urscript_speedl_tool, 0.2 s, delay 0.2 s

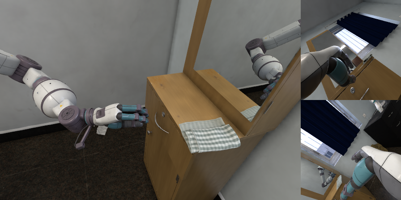R -226 220 -133, 49 11 86, 86 9 -50, 119, tips 21 -14 152, 30 130 154, 6 130 155. L 1 457 431, 92 34 17, -37 89 25, 27, tips 21 -34 153, 30 -81 155, 6 -82 155. Camera 630, 5 63 77, 100 -8 0

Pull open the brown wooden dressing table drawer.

speedl(in_tool([0.000, 0.000, 0.000, 0.00, 0.00, 0.00]), a=5) # right
rq_move(0) # right
set_thumb([0.000, 0.000, 0.000]) # right
set_index([0.000, 0.000, 0.000]) # right
set_middle([0.000, 0.000, 0.000]) # right
speedl(in_tool([-0.061, 0.077, 0.019, -0.19, -0.17, -0.46]), a=5) # left
rq_move(198) # left
set_thumb([0.000, 0.000, 0.000]) # left
set_index([0.000, 0.000, 0.000]) # left
set_middle([0.000, 0.000, 0.000]) # left
